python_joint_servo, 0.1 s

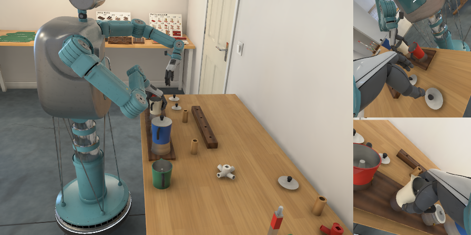R joints 51 12 -81 113 10 -108 92, 388 0 884, 1 1 -100, 99 -17 1, 52, tips 13 12 124, 21 78 125, 4 80 125. L joints 94 41 -109 66 136 -76 -103, 493 248 939, 0 0 -100, 43 90 0, 70, tips 16 -4 124, 21 -90 125, 4 -89 125. Torso joints 340. Base. Camera 281 -1303 1532, 15 87 -48, 99 -14 5
right.servo_j([0.895, 0.208, -1.422, 1.973, 0.172, -1.879, 1.604])
right.gripper.move(0.052)
right.move_thumb(0.013, 0.012, 0.124)
right.move_index(0.021, 0.078, 0.125)
right.move_middle(0.004, 0.080, 0.125)
left.servo_j([1.638, 0.713, -1.908, 1.150, 2.373, -1.322, -1.802])
left.gripper.move(0.070)
left.move_thumb(0.016, -0.004, 0.124)
left.move_index(0.021, -0.090, 0.125)
left.move_middle(0.004, -0.089, 0.125)
torso.move(0.340)
base.move(0.000, 0.000, 0.000)

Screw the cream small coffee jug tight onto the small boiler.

right.servo_j([0.885, 0.204, -1.430, 1.955, 0.163, -1.880, 1.617])
right.gripper.move(0.037)
right.move_thumb(0.018, 0.050, 0.114)
right.move_index(0.020, 0.055, 0.120)
right.move_middle(0.004, 0.067, 0.122)
left.servo_j([1.639, 0.710, -1.907, 1.144, 2.374, -1.326, -1.804])
left.gripper.move(0.071)
left.move_middle(0.004, -0.090, 0.125)
torso.move(0.339)
